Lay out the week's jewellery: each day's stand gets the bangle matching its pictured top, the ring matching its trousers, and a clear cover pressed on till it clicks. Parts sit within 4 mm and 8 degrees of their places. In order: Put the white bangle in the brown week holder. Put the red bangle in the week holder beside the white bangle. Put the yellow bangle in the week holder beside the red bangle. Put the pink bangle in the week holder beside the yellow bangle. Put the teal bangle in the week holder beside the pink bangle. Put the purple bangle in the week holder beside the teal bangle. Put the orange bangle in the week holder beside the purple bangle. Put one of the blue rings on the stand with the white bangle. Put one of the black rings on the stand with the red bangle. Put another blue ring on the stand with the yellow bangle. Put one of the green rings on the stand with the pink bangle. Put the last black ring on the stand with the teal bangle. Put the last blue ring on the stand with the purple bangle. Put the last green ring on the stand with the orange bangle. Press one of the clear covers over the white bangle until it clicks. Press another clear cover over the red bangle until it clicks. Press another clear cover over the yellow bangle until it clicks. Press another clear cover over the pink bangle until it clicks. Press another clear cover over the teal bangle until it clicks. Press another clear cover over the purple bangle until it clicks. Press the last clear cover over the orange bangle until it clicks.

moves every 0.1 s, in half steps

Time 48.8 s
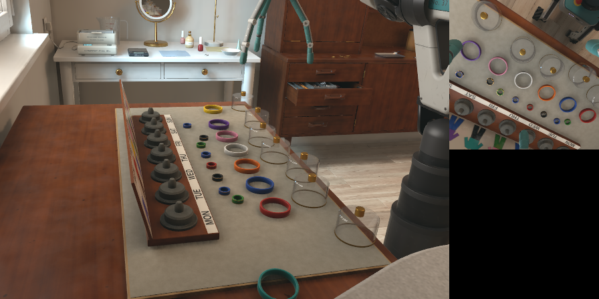C524 R534550512500600500527500404175t500404700i583548700m417548700e552481599

R503498497
B498502505
B494508519
B489515536
R505496491 B485521551
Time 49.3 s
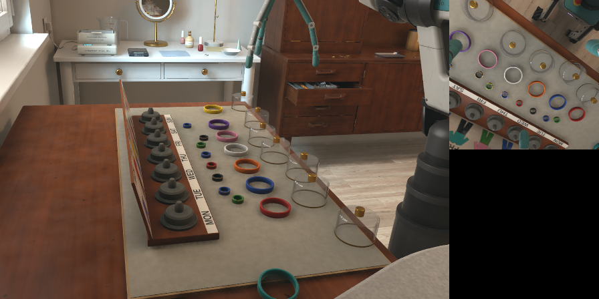C524 R537550502501600499534499406175t500404700i583548700m417548700e549480591

B482524560
B481525562
B483522557
B486518547
B490511532
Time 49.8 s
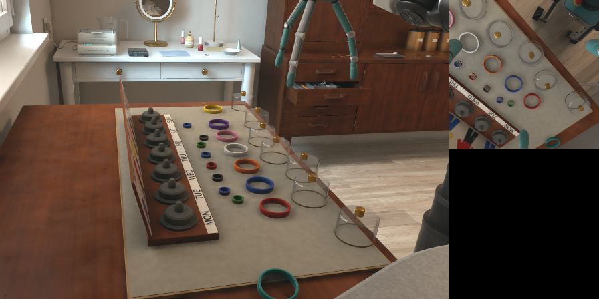C524 R551550469500600501553500415175t500404700i583548700m417548700e542480559

B495504515
hold
hold
hold
hold
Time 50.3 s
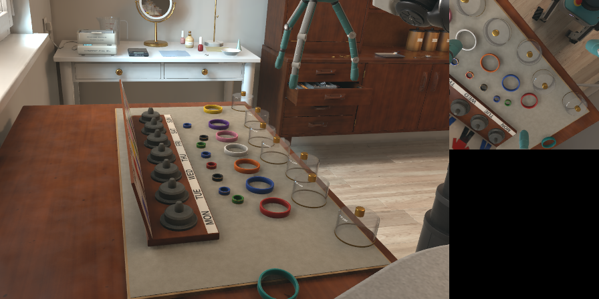C524 R550550470501600500554499416175t500404700i583548700m417548700e542481558

hold
hold
hold
hold
hold
R490512510t500502500i498499500m502499500
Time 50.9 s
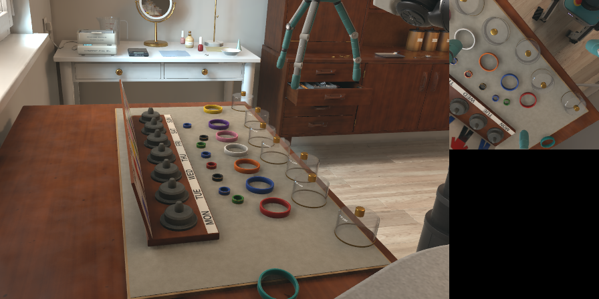C524 R551550469500600500554500416175t500404700i583548700m417548700e542481556

R474530522t500508500i493496500m507496500
R455554537500494500500t500512500i490494500m510494500
R440570550500486500500t500511500i490495500m510495500
R430580558500482500500t500511500i491495500m509495500
R427586561500478503500t500511500i491495500m509495500
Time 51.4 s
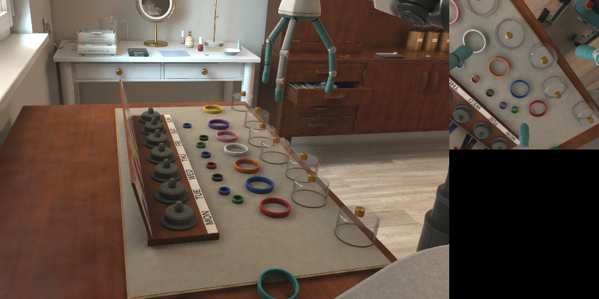C524 R541561476501600500559499419148t500420700i570540700m430540700e544490565

R426590562500478503500t500511500i491494500m509494500
R427592561500478503500t500511500i491494500m509494500e526550549
R427592561501478501500t500511500i491494500m509494500
R431592559501478501500t500511500i490495500m510495500
R438586552501482501500t500511500i490495500m510495500
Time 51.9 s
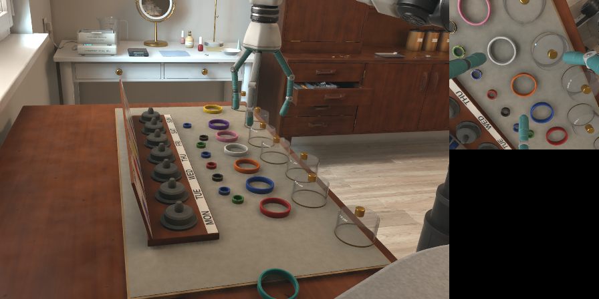C524 R526581489501600500571500430112t500439700i555531700m445531700e548500574

R448576544500486503500t500511500i490495500m510495500
R463562531t500511500i490494500m510494500
R478548521t500512500i490494500m510494500
R489528509t500501500i499499500m501499500
Rt500515498i482489497m518489497
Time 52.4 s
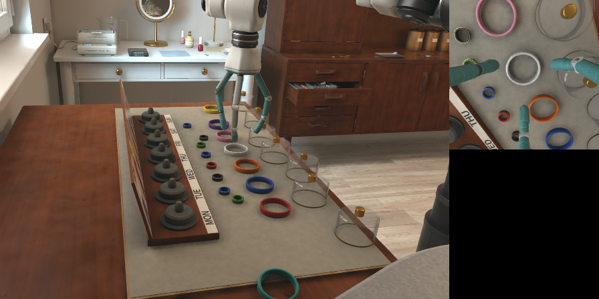C524 R518594495500600500575500434079t500455700i540523700m460523700e550504577

Rt500503500i498499500m502499500
Rt500506499i493496499m507496499
Rt500495501i505503501m495503501
hold
hold
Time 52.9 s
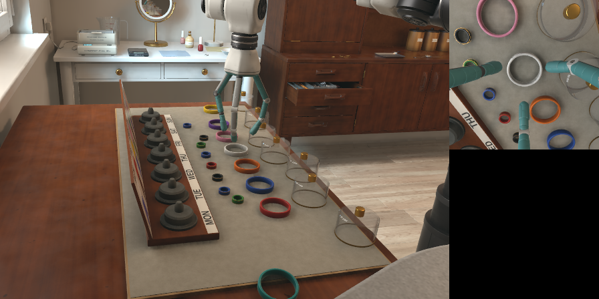C524 R517594496500600500575500434069t500459700i535520699m465520699e550505577

R503496500
R504494498
hold
hold
R504496498500498500500
hold
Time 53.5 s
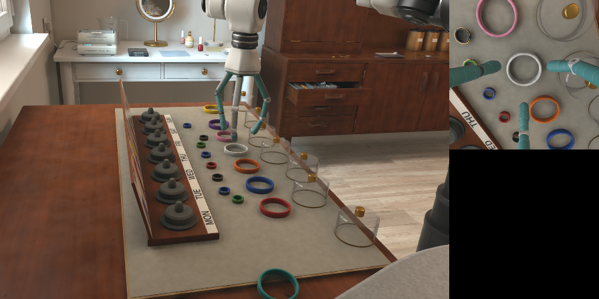C524 R517594495500600500575500434071t500458700i536521699m464521699e550505577

hold
hold
R503518500
R501540501
R500552500
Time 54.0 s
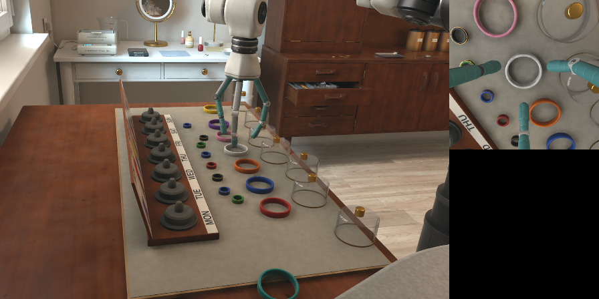C524 R517598496500600500576500435071t500458700i536521699m464521699e549505576

R500550500e493502493
R503538500e494502492
R503526500
R503514500
R503508500
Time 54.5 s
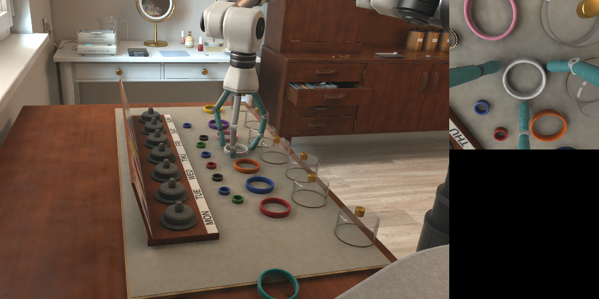C524 R517605496500600500576500435071t500458700i536521699m464521699e548506575

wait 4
R503500500
R503502500
hold
hold
R501498499t500503500i498499500m502499500
R501496499t500507499i492496499m508496499
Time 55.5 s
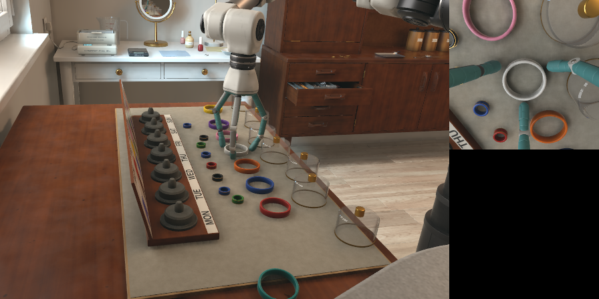C524 R517605496500600500576500435070t500458700i536521699m464521699e548506575

Rt500514497i484491497m516491497
R504492498t500518496i477487495m523487495
R504476498t500516496i480489495m520489495
R501456490t500516497i480488495m520488495
R492438465500502500500
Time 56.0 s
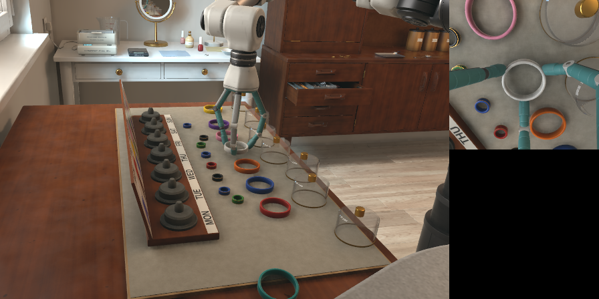C524 R517603495500600500576500435053t500467698i529517698m471517698e548505575

R481428433
R472434403500504500500
R466444384
R464458374500504500500
R461466368500504500500
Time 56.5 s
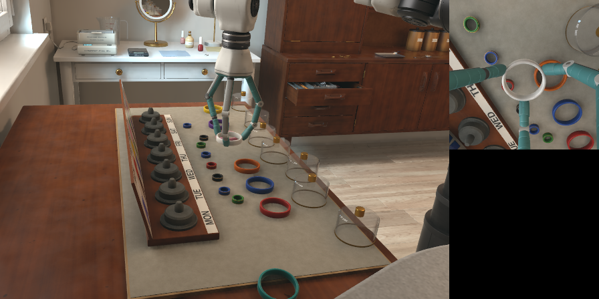C524 R511591477500600500574500433053t500467698i529517698m471517699e538499559

R461474366
R461478366499504501500
R461482366499506501500
R461484366
R461488366499504501500e480498366
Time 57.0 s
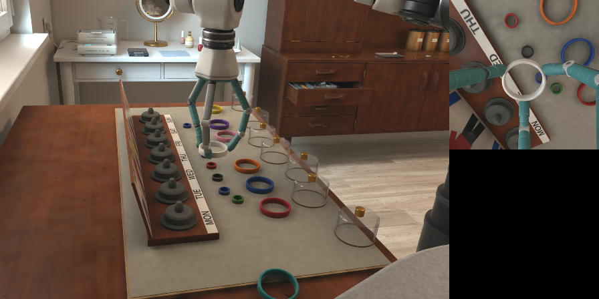C524 R502586449501600501572500431053t500467698i529517698m471517699e529496532

R461492366499504501500
R461496366499504501500i479489495m521489495
R461500368499504501500
R464504380499504501500
R469508395
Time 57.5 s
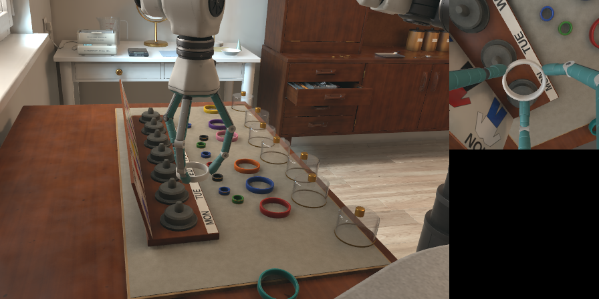C524 R494586422501600501570500429053t500468698i529517699m472517699e528498502

R479512420
R487514444
R493510469
R498504485t500514498i479488494m521488494
hold
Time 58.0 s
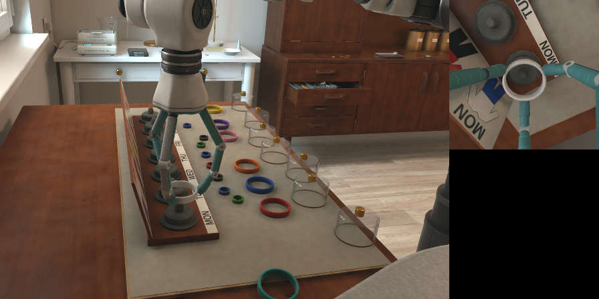C524 R490589410501600500570500428053t500468698i529517699m472517699e530502489

hold
R503498500
hold
hold
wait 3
R503514503
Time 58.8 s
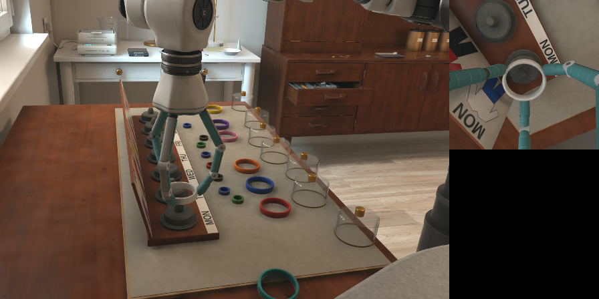C524 R490589410500600500570500428053t500467699i529517699m472517699e530502489

R502530504
R502542504
R500542503
R501536501
R503530500
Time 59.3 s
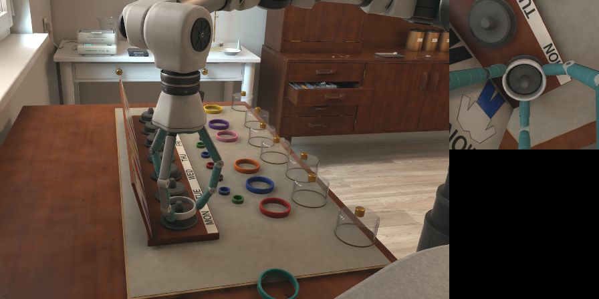C524 R490597411500600500570500428053t500467699i529517699m472517699e530506489

R503520500
R504514501t500510498i483492496m516491496
Rt500503499i494497499m506497499
Rt500499500i501500500m499500500
Rt500499500i501500500m499501500
Rt500499500i502501500m499501500
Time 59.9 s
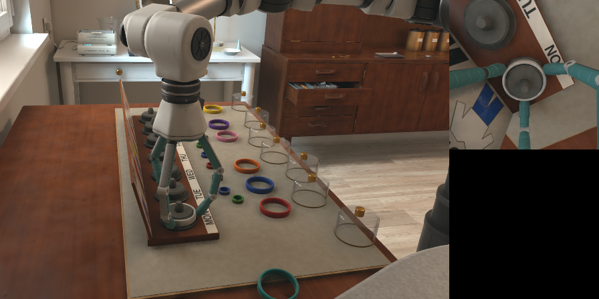C524 R490600411500600500570500428057t500466699i530518699m470518699e530508489

Rt500498500i502501500m499501500
Rt500494500i505503500m495503500
Rm495502500
Rt500496500
Rt500498501
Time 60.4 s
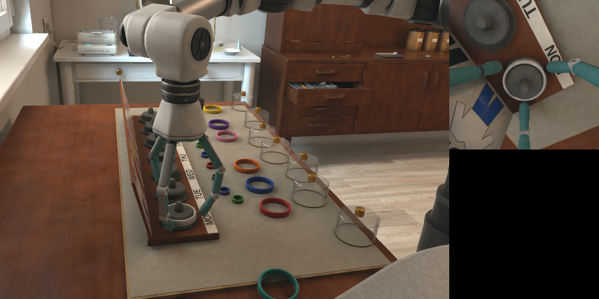C524 R490600411500600500570500428070t500458700i536521699m465521699e530508489

Ri501500501
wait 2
R510478504
R523458508500502500500
R556450522499510501500
R590454535500516500500
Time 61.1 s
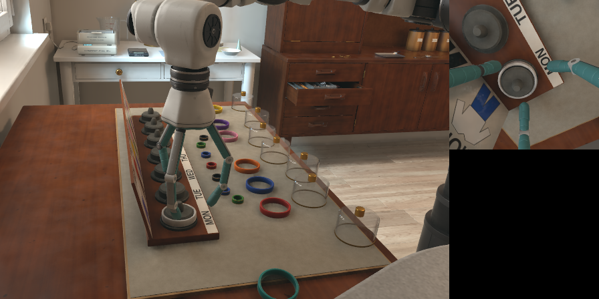C524 R493596412500600500568500427070t500458700i536521700m465521699e529504492

R616466545500520500500e491450577
R628476550500522500500
R634486553501524499500
R634492553501524499500
R625500548501522499500
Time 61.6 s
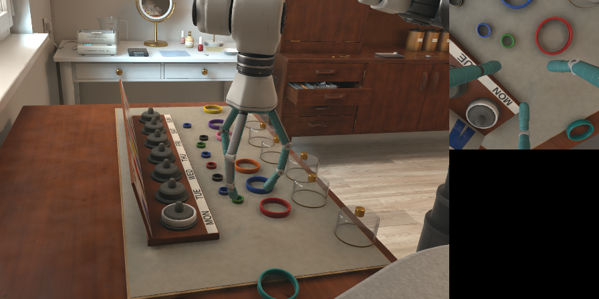C524 R520591423499600500555500416070t500458700i536521700m465521699e528495508

R609506541501518499500
R583514531
R557518521
R533514512
hold
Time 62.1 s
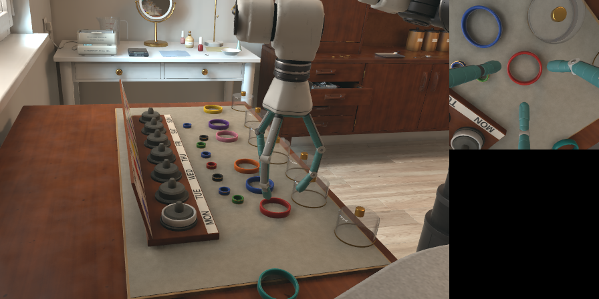C524 R534594429499600500549500413070t500458700i536521700m465521699e528494513

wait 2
R503498500
hold
R503510500
R500530500
R500546500
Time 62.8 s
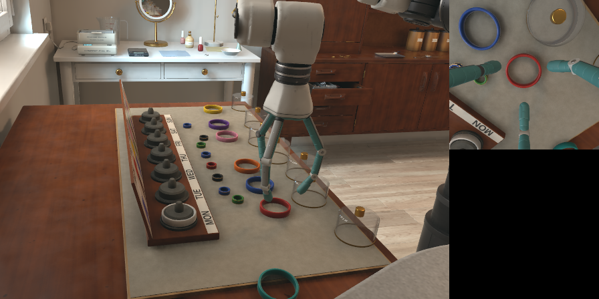C524 R534595429500600500549500413070t500458700i536521700m465521699e528495513

R500550500
R503544500t500503499i497498499m502499500
R503532500t500508498i490494498m509494499
R503520500t500503499i497498499m503498500e500506494
Rt500499501i502501501m498501501e500502497
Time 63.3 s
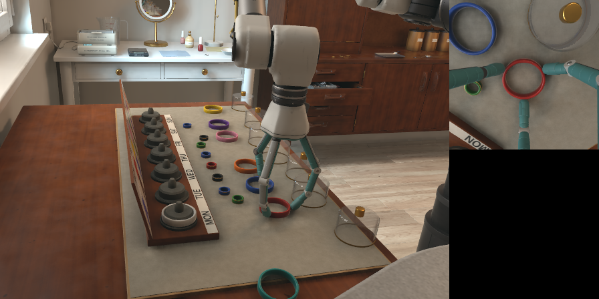C524 R534605429500600500549500413058t500464698i530517698m470517699e527499511

Rt500497501i505503501
Ri503501501
Rt500505500i496497500m504498500
Rt500505500i496497500
Rt500505500i495498500m505497500
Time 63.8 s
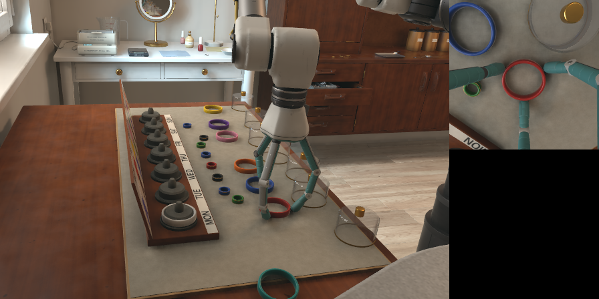C524 R534605429500600500549500413058t500465699i531518700m469518700e527499511

Rt500501500i499500500m501499500
Rt500506499i491495498m509495498
Rt500513497i483490495m517490495
Rt500517496i478487494m522487494
Ri480488494m521488494
R501488499
R501472499
R484452499500498500500
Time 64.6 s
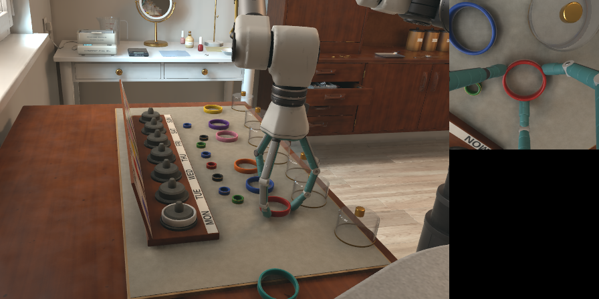C524 R534604429500600500549500413053t500467699i529516699m471517699e528498511

R458436502500492500500
R425432504500488500500
R401438506500484500500
R387450507500480500500
R379458507500478500500
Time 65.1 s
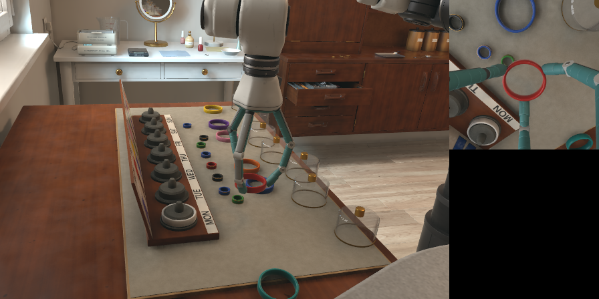C524 R521593429500600500555500417053t500467699i529516699m471517699e528495515

R376466507500478500500
R373474507501480501500
R381482507500482503500
R394490505500486503500
R417500504500490503500
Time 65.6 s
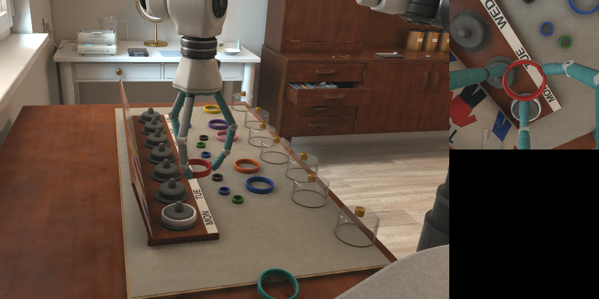C524 R493587431501600500568500426053t500467699i529516699m471517699e528498512

R439508504m520486494
R463510501
R483506501
hold
hold
